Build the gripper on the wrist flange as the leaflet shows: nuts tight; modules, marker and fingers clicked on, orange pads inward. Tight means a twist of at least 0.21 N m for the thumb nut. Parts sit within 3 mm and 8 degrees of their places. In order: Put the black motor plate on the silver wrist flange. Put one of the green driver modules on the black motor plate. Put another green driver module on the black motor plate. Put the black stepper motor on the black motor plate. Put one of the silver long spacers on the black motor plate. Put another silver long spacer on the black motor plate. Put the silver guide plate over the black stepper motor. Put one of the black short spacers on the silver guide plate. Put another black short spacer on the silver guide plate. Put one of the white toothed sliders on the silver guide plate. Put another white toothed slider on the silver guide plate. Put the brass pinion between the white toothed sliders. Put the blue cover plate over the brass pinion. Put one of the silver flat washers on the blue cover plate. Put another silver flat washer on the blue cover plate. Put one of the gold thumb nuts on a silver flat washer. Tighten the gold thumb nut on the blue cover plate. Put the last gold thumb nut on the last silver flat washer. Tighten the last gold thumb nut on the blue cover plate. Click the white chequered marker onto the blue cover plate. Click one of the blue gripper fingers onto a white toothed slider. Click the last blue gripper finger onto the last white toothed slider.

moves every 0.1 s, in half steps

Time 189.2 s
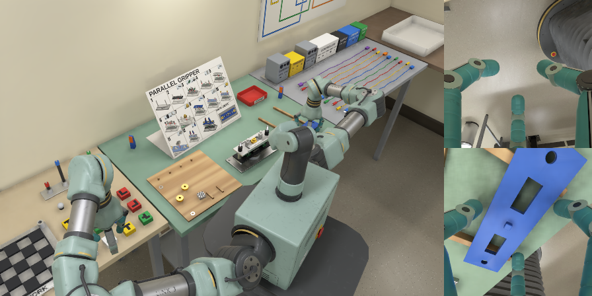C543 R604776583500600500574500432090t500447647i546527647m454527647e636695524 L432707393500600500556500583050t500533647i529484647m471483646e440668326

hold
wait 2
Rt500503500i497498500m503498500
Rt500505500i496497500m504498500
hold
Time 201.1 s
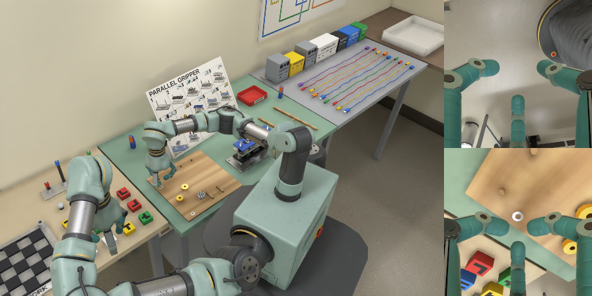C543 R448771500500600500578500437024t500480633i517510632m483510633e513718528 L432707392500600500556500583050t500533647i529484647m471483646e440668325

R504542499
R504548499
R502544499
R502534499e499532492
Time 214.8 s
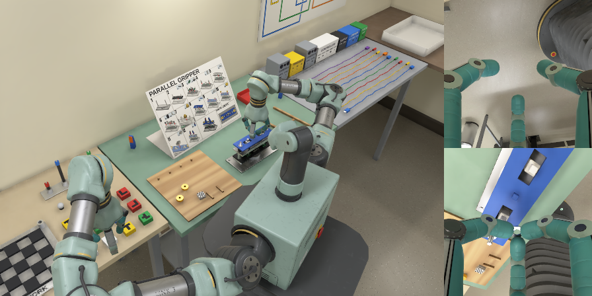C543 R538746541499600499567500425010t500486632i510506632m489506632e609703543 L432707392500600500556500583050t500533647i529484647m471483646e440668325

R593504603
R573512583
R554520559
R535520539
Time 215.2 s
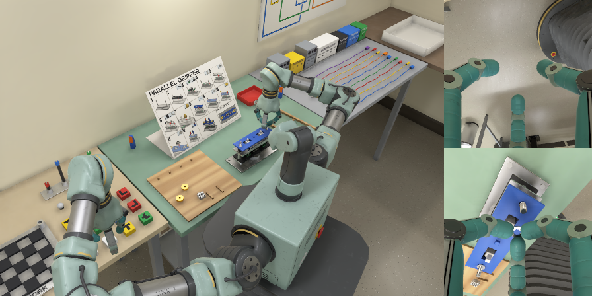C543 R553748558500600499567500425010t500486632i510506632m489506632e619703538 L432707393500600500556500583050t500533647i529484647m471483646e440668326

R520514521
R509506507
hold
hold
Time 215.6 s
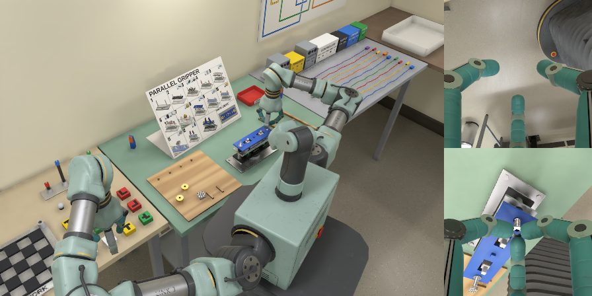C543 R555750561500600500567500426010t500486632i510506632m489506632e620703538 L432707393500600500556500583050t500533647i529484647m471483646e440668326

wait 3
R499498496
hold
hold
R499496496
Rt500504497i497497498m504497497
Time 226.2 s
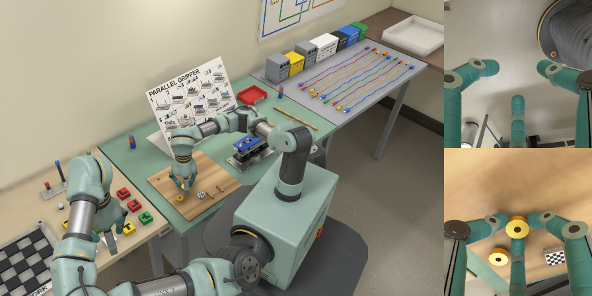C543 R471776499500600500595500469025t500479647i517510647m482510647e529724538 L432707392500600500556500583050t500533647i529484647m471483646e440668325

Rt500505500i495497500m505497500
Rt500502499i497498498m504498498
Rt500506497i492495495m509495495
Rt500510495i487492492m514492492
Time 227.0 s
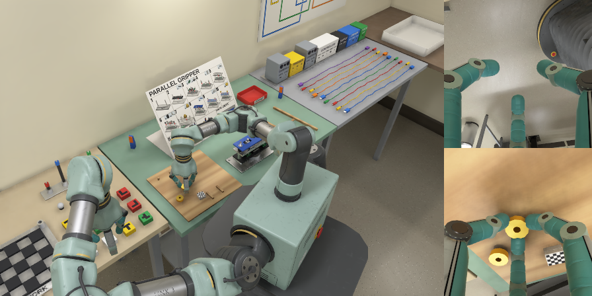C543 R471776499500600500595500469022t500480647i515509646m484509647e529724538 L432707392500600500556500583050t500533647i529484647m471483646e440668325

R502494499
R503476501
R504452501500496500500
R510420505500482500500
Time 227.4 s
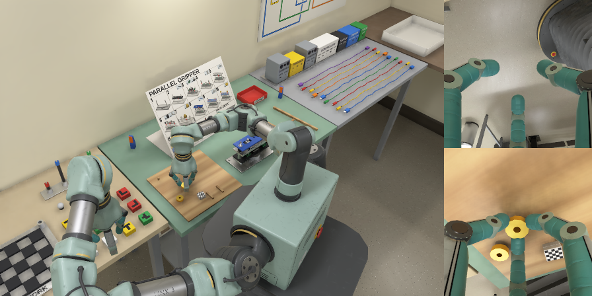C543 R471774499500600500595500469022t500480647i515509646m484509647e529723538 L432707392500600500556500583050t500533647i529484647m471483646e440668325

R521392512500466500500
R545372531500448500500e536406530
R571366552500434500500i492494496m509494495e569398542
R603380572500424500500e607410547
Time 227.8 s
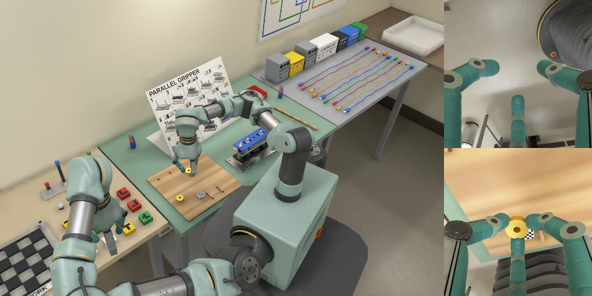C543 R477755503500600500600500495022t500480647i516509646m484509647e532710542 L431707392500600500556500583050t500533647i529484647m471483646e440668325

R626400588500420500500t500508496i492493496m510494495
R642426599500418500500t500510496i490493495m511493495
R649448605500418500500t500511495i488492494m512492494
R654466608499418498500m512492493
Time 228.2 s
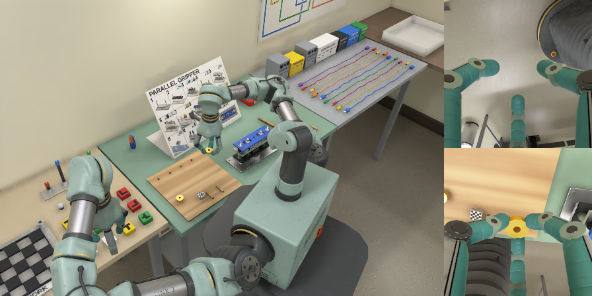C543 R497743518499600500593501536021t500480646i516509646m484509646e555699549 L432707392500600500556500583050t500533647i529484647m471483646e440668325

R656478609499418498500t500511495
R657486611499418498500
R657492611500416500500
R659496610500416500500
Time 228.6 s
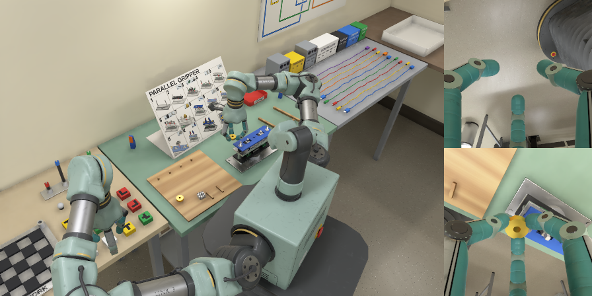C543 R520741535499600500570501571021t500480646i516509646m484509646e584696550 L432707392500600500556500583050t500533647i529484647m471483646e440668325

R656498609500418500500
R650498603502420499500
R640498598502426499500
R622502585502434499500
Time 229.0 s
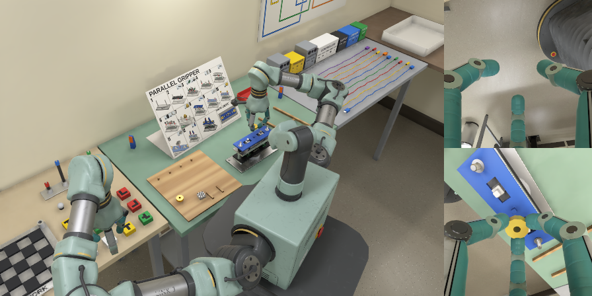C543 R542742551499600499537501593021t500480646i516509646m484509646e608699544 L432707392500600500556500583050t500533647i529484647m471483646e440668325

R605506572501444497500
R580516553501456497500
R555522538501468497500
R532518520500480500500t500510496i490492495m509493496
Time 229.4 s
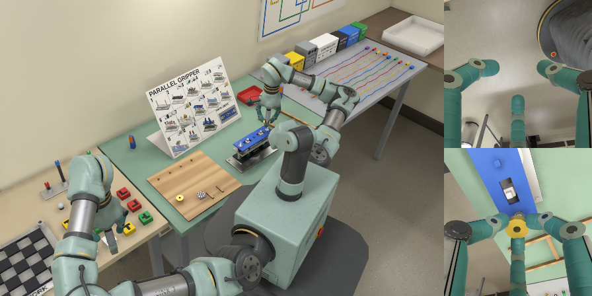C543 R554744560500600499515501599021t500480646i516509646m484509646e618703539 L432707393500600500556500583050t500533647i529484647m471483646e440668326

R516510509t500508497i492493496m507494497
R507502502500496500500
Rm508494496
Rt500509496i493493496
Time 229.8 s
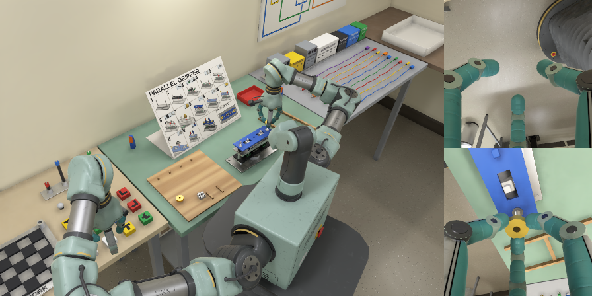C543 R555745561500600499512501599022t500480647i516509646m484509647e619703538 L432707393500600500556500583050t500533647i529484647m471483646e440668326

hold
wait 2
R501496496
R498496494
hold
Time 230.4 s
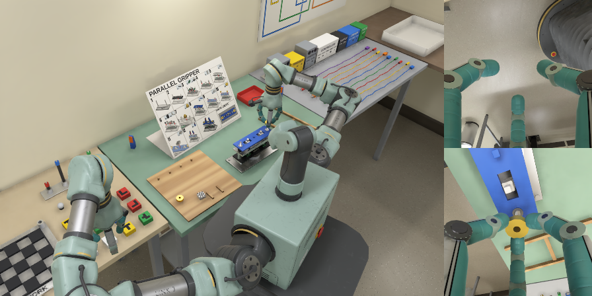C543 R555745561500600499512501599022t500480646i516509647m484509647e619703538 L432707393500600500556500583050t500533647i529484647m471483646e440668326

hold
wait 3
R502500499
R503504501502500499500
R503508501
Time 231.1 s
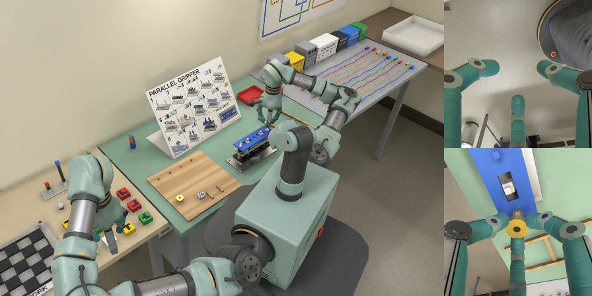C543 R554746561500600499512501599022t500480646i516509647m484509647e619703538 L432707393500600500556500583050t500533647i529484647m471483646e440668326

R502510499
R501512497
R501514497
R501514497
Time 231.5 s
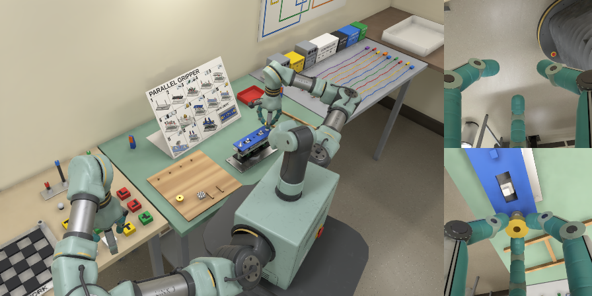C543 R555747561500600500512500599022t500480646i516509647m484509647e620703538 L432707393500600500556500583050t500533647i529484647m471483646e440668326

R501514497
R501514497
R501510497
hold
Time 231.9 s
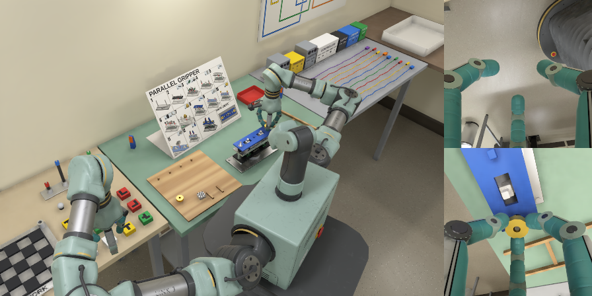C543 R555750561500600500512500599022t500480646i516509647m484509647e620704538 L432707393500600500556500583050t500533647i529484647m471483646e440668326

hold
hold
R501496497500548500500
R501498497500596500500t500512494i488490493m512491493
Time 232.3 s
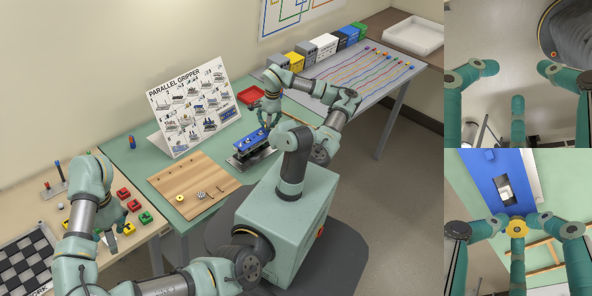C543 R555751561500600500521500598022t500480646i516508647m484509647e620704538 L432707393500600500556500583050t500533647i529484647m471483646e440668326

R501498497500640500500t500513494i487490492m513490492
R501498497500660500500
R499496498500668500500t500514494i486490492m514490492
R499496498502670499500t500516492i484489490m516488490
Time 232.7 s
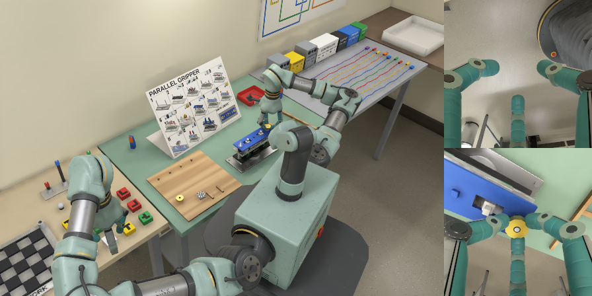C543 R555751561500600500584500554021t500480646i516508646m484509646e620704538 L432707393500600500556500583050t500533647i529484647m471483646e440668326

R499496498502672499500t500517492i482488489m518487489
R499496498502672499500t500518491i481487488m519486488
R499496498500672500500
R499496498500672500500
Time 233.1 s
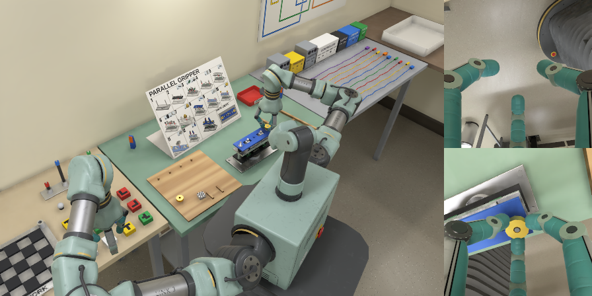C543 R555751561500600500595499470020t500481646i515509646m484509646e620704538 L432707392500600500556500583050t500533647i529484647m471483646e440668326

R499496498500672500500
R500496500502672499500
R500496500502672499500
R500496500502670499500
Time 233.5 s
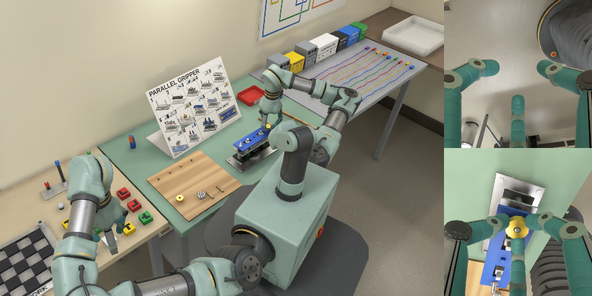C543 R555751560500600500537499407020t500481646i515509646m484509646e620703538 L432707392500600500556500583050t500533647i529484647m471483646e440668326

R500496500500672500500
R502496499500672500500
R502496499500672500500e496506501
R502496499500672500500
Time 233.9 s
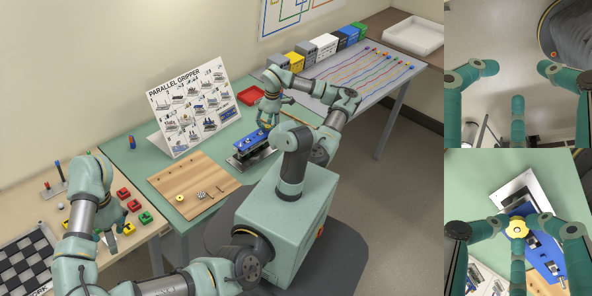C543 R554751560500600499453499412020t500481646i515509646m485509646e620703538 L432707392500600500556500583050t500533647i529484647m471483646e440668326

R502496499500672500500
R504494499500672500500
R504494499500672500500
R504494499500672500500
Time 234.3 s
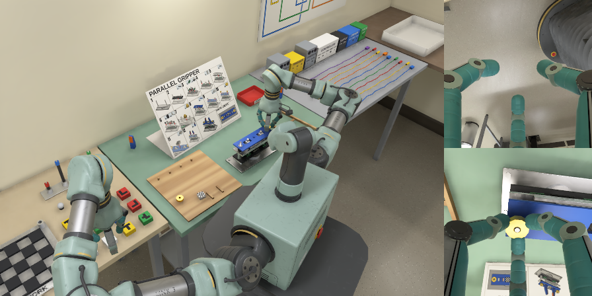C543 R554751561500600500402500480020t500481646i515509646m485509646e620704538 L432707393500600500556500583050t500533647i529484647m471483646e440668326

R504496499500672500500
R504496499500664500500
R503494497500622500500
R503494497500574500500i482485488m518485488
